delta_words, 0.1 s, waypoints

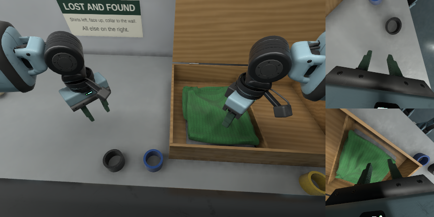R 213 382 266, 0 100 1, -73 1 -68, 44. L -206 386 291, 1 100 0, -73 1 -68, 44. Base. Head 3 52. Camera 587, 0 78 62, 100 0 0

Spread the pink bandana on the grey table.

R down 1 away 1 ccw 1 L right 1 down 1 ccw 1 B501531500 E501498
